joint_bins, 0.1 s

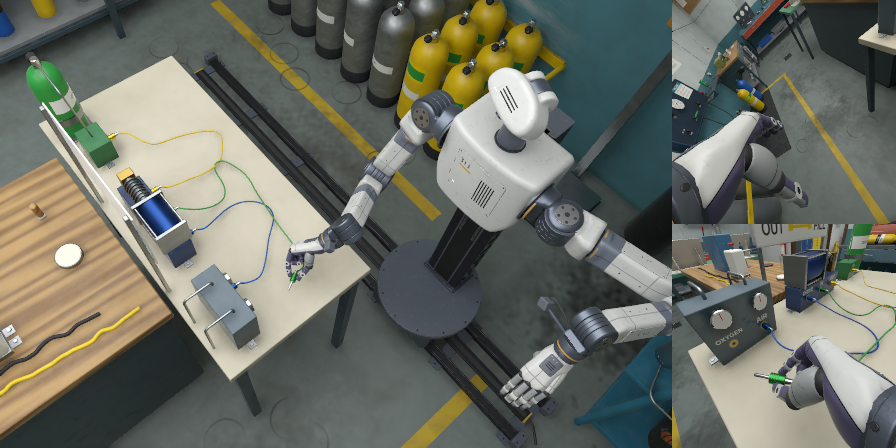R joints 13 13 -22 112 -19 -82 99, 591 -194 81, 57 29 -77, 44 -90 -1, 4, tips 16 33 124, 16 59 125, 7 45 63, -10 43 56, -22 41 50. L joints 81 103 -61 128 87 -72 28, 400 419 318, 0 0 -100, -100 0 0, 96, tips 15 12 123, 21 -106 124, 4 -106 125, -13 -107 122, -28 -104 102. Torso joints 759. Base. Camera 965 287 1567, -35 -32 -88, -76 65 6

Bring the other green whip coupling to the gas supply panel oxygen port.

137 125 122 116 121 120 142 0 128 128 128 128 129 129 128 128 128 128 128 128 128 128 128 128 128 128 128 128 128 128 255 128 128 128 128 128 128 128 128 128 128 128 128 128 128 128 128 128 128 128
